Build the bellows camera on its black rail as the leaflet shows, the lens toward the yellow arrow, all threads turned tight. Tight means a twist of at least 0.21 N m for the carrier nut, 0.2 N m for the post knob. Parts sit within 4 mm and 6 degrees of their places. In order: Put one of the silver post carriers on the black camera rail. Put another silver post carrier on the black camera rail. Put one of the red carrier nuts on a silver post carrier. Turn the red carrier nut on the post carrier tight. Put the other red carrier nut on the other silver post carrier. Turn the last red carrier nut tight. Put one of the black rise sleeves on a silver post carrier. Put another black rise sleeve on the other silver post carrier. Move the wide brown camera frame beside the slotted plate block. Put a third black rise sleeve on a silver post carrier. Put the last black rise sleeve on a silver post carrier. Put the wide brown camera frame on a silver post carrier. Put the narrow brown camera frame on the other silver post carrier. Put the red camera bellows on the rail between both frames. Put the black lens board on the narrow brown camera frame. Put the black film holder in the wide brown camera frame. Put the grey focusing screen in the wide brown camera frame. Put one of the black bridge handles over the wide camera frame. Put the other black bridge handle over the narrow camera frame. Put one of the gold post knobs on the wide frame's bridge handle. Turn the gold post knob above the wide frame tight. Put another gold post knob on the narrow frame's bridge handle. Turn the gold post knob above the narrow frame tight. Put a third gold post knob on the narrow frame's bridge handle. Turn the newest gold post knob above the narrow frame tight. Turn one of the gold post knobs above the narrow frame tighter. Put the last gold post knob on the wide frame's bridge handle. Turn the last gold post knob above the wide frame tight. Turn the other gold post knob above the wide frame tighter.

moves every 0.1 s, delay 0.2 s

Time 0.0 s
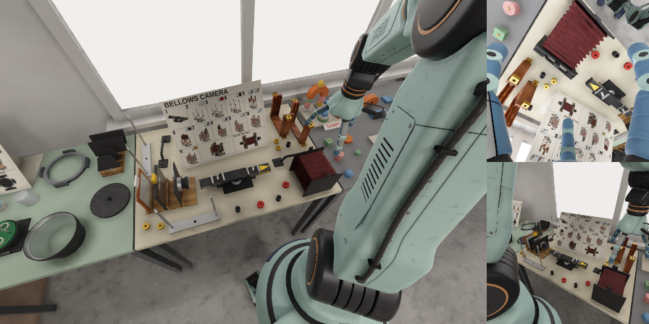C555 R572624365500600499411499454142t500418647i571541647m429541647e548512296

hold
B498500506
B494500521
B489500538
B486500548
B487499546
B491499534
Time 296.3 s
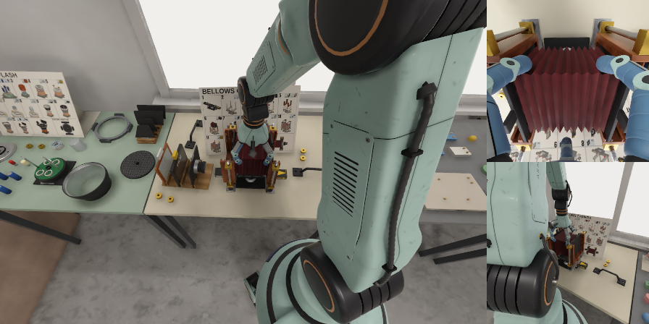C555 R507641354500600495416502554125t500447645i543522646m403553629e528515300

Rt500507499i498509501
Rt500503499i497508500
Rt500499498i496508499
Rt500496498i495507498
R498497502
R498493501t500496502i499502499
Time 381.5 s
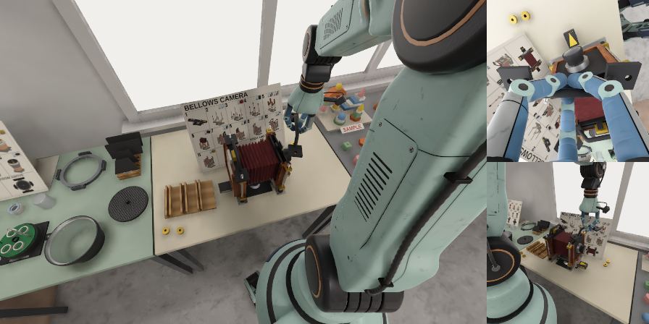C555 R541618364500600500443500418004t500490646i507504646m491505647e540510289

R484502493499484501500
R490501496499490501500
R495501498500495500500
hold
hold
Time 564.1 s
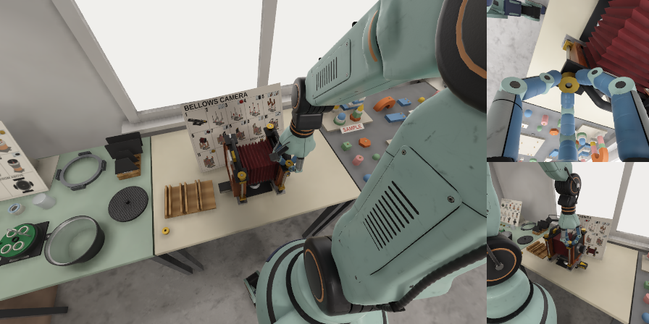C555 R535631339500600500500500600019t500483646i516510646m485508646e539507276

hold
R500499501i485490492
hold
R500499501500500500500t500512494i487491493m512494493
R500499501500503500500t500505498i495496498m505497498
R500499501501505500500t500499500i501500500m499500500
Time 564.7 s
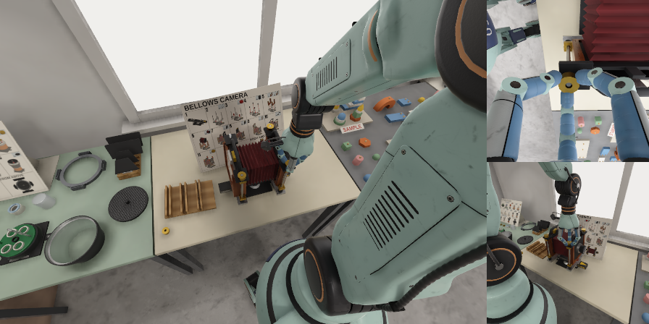C555 R535631339500600499526501597019t500483646i516509646m485507646e539507276

R500499501501488500500t500497500i502502500m498501500
R500500501500463500500t500497500i503503500m497502500
R500500500500450500500
R500500500500448499500i501500500
R500500500500448499500t500498500m499501500
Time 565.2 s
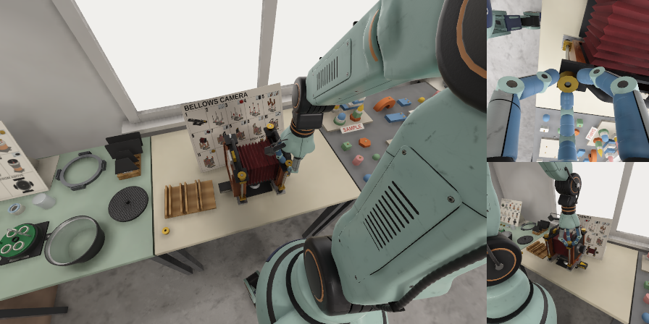C555 R535631339500600500484500599027t500479647i520512647m482509646e539507276

R500500500499449500500m499502501
R500500500500466500500
R500500500500486500500m499501500
hold
hold
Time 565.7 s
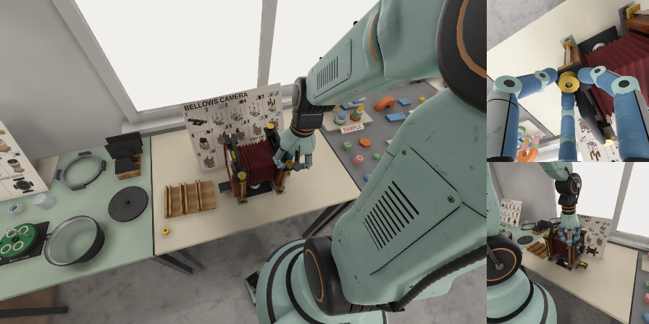C555 R535631339500600500424500565029t500477647i520511647m481511647e539507276

hold
R500500500500497500500t500506500i495498500m504498500
R500500500500495500500
R500500500500499500500t500506500i498499500
R500500500500506500500i500500499m504498500
R500501500500524500500t500504498i495497498m503498499
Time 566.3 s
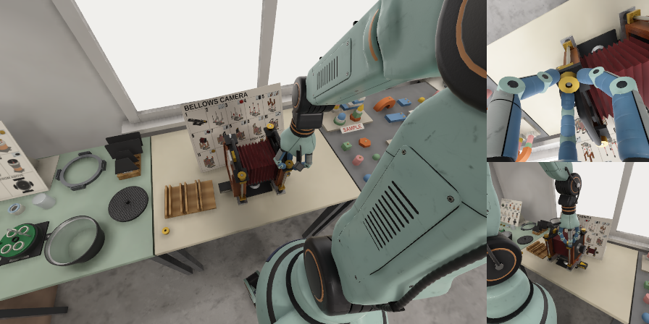C555 R535630339500600500421500561024t500481647i518511647m483510646e539507276

R500501500500541500500t500508496i489493495m508495496
R500500500500548500500t500511494i485491493m512492493
R500500500500550500500t500512494i484492492m513491492
R500500500500550500500t500513494i483491492m514490492
R500499500500547500500i483491491m514490491
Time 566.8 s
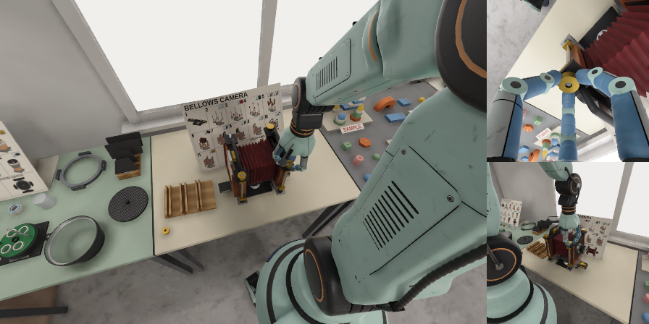C555 R535631339500600500463500593020t500483647i517509646m485510646e539507276

R500499501500529500500
Rt500514493
hold
R500499500501500500500
hold
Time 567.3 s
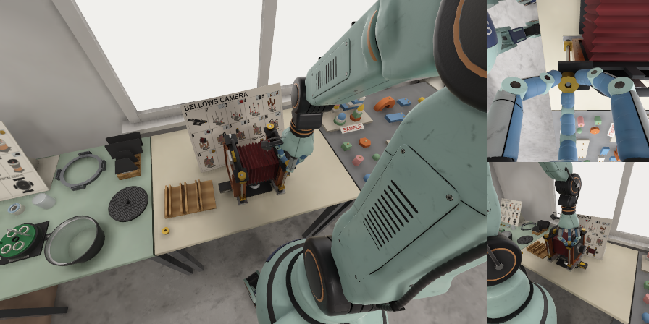C555 R535631339500600499525501597019t500483647i516509646m485509646e539507277

Rt500512494i486493493m512492493
R500499501t500510496i488494495m509493495
hold
R500499501t500511495i488493494m510493494
R500499501t500511495i489494494
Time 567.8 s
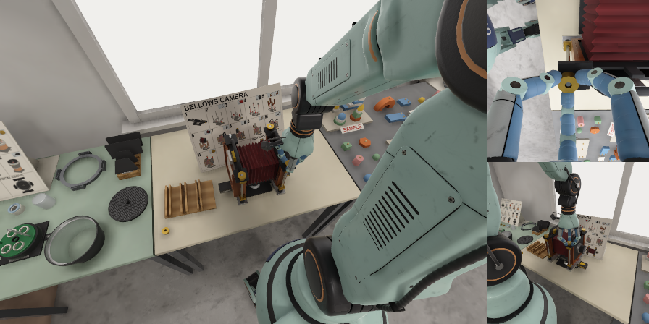C555 R535631339500600500525500597020t500482647i516509647m485508646e539507276

Ri488493494
Rt500513494i486493493m512492493
R500499501t500514493i485492492m514491492
Rt500515493i484491491
R500499501500502500500t500509496i490495495m509494495
R500499501500505500500t500501499i498499499m502499499
R500499501500499500500t500498500i502501500m498501500
R500499501500476500500t500497500i503502500m497502500
R500499500500456500500t500497500i504502500m496502500
R500500500500448500500m498501500
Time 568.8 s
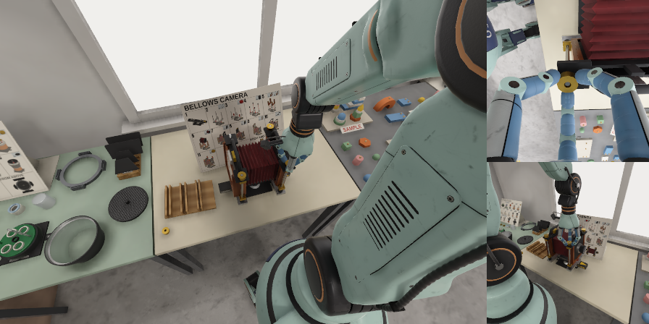C555 R535630339500600500527500596023t500480647i517510647m484509646e539507276

R500501500500448499500i501501500
R500500500500448499500t500499499
R500500500500456500500m499501500
R500500500500475500500
hold
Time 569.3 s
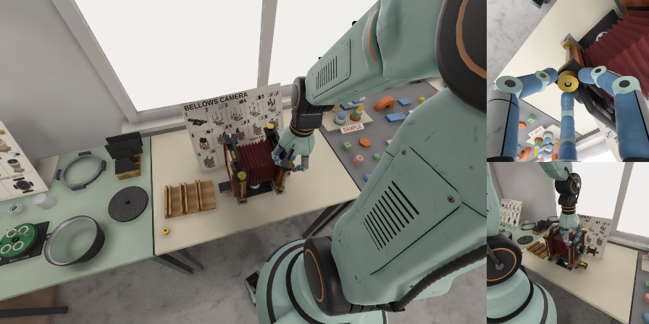C555 R535630339500600500433500574030t500477647i520512647m481510646e539507276

hold
hold
hold
R500500499
R500501499
hold
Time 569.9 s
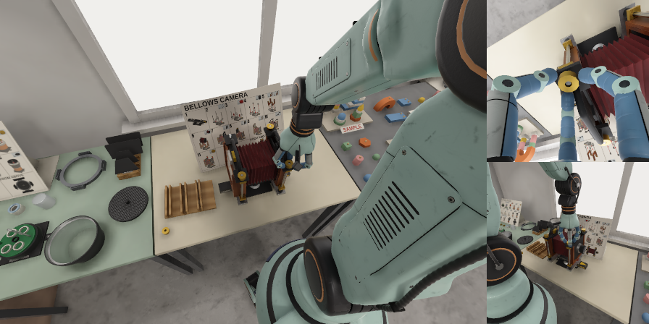C555 R535630339500600500424500565031t500477646i520512647m480511646e539507276

hold
hold
R500500500500497500500t500504500i496497500m504498500
R500500500500495500500
R500500500500498500500t500504500i496497500
R500500500500506500500t500504500i499500499m504498500
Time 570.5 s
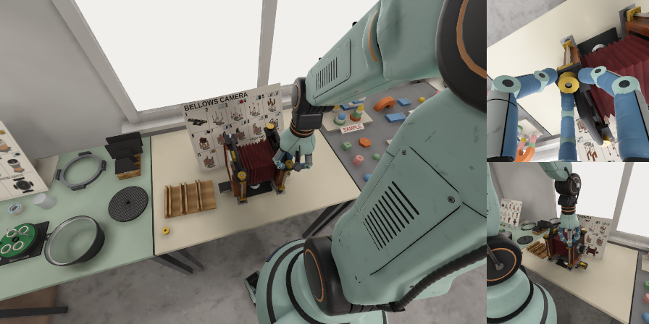C555 R535631339500600500422500562027t500479646i518511647m482510646e539507276

R500500500500524500500t500499500i500500499m504498500
R500500500500541500500t500501500i497499499m501499500
R500500500500548500500t500506497i490495496m506496496
R500500500500549501500t500511495i485491493m512492493
R500500500500550501500t500513494i483490491m516490490
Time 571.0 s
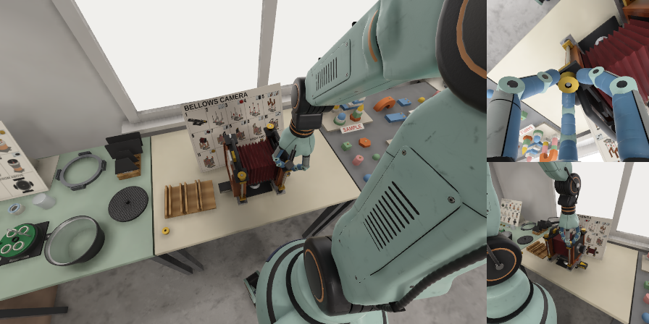C555 R535631339500600500446500584023t500480647i518510647m485510647e539507276

R501499500500547500500m515490491
R500499500500529500500
hold
Rt500511495i487493493m511492493
R500499499500500500500t500509496i490494495m509493495
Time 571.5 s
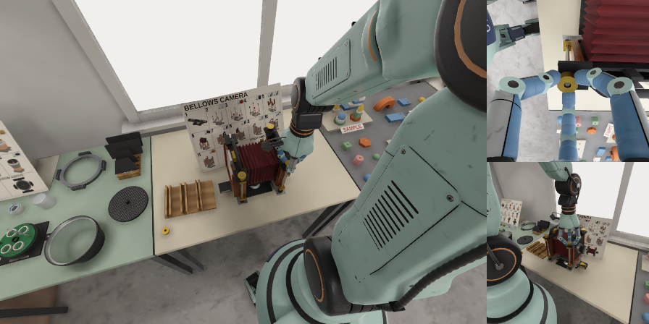C555 R535631339500600500524500597019t500482646i515509646m486509646e539507276

hold
Rt500507497i491495496m508494496
R500499500500503500500t500503499i496498498m503497498
R500500500500506500500t500499500i501500500m499500500
R500500500500488500500t500497500i502501500m498501500
R500500500500464500500t500497500i502501500m498501500
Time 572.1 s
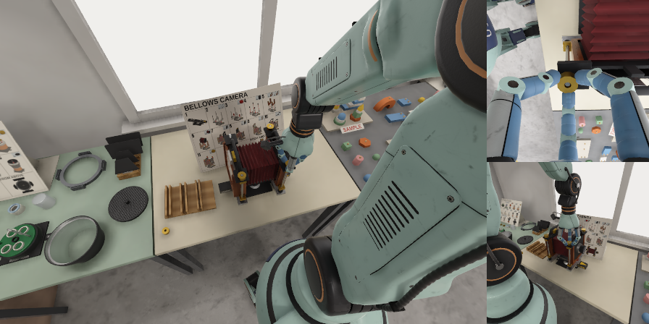C555 R535631339500600500528500596021t500481646i516509646m485510646e539507276

R500500500500451500500
R500500500500447499500
R500500500500447499500
R500500500500449500500i501501500m498501500
R500500500500465500500
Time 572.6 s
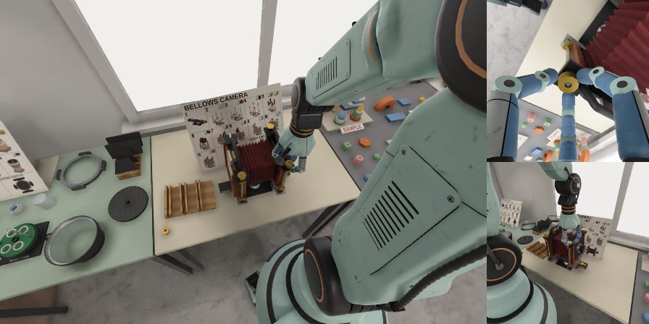C555 R535631339500600500456500590027t500478646i518510647m483511646e539507276

R500500500500486500500
Rm499500500
Ri501500500
Rt500499500
R500500500500498500500t500505500i496497500m504497500
R500500500500495500500t500505500
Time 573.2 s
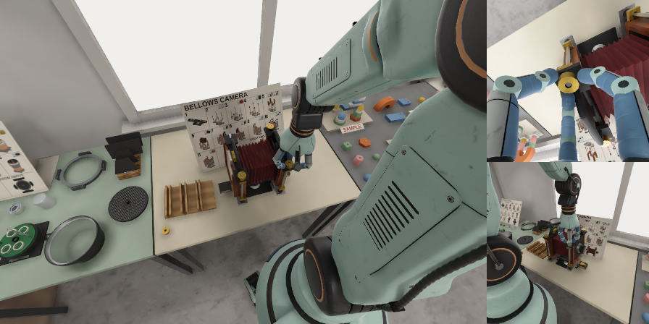C555 R535631339500600500424500565029t500478646i519511647m481512646e539507276

Rt500505500i495498500m504497500
R500500500500501500500t500499500i500500499m504497500
R500500500500515500500t500503499i496497498m503498499
R500500500500534500500t500508496i489494494m509495495
R500500500500546500500t500511495i486493493m511493493
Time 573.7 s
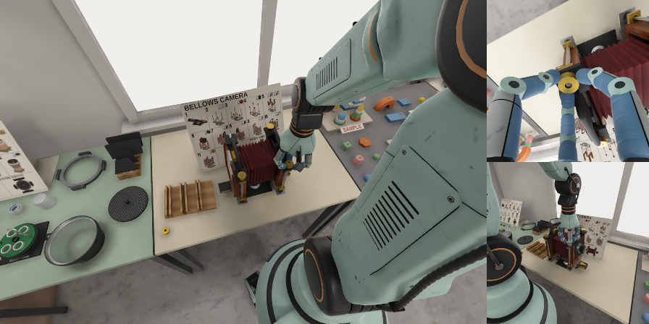C555 R535631339500600500422500562023t500481647i518510647m484509647e539507276

R501500500500549500500i485494493m511492493
R501499500500550500500t500511496i484493493m512491493
R500499500500550500500t500512495i482493492m514490492
R500499500500538501500i482492491m514490491
R501499500500519501500t500513494m515490491
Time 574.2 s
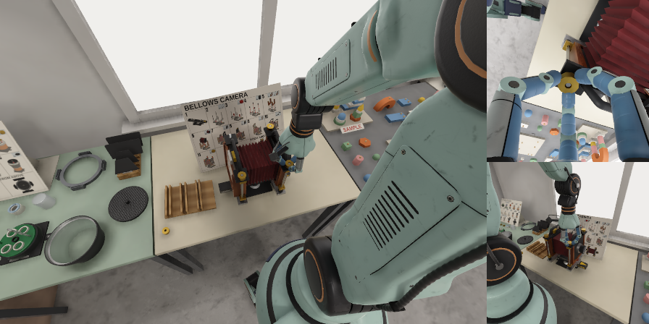C555 R535631339501600500491500600020t500482646i517508646m486509646e539507276

R501499500500505500500t500511495i485494493m513492493
Rt500512494i483494491m514491491
Rt500513494i482493491m515490491
R501499500500501500500t500508497i489496495m509494495
R501499500500505500500t500501499i498499499m502499499
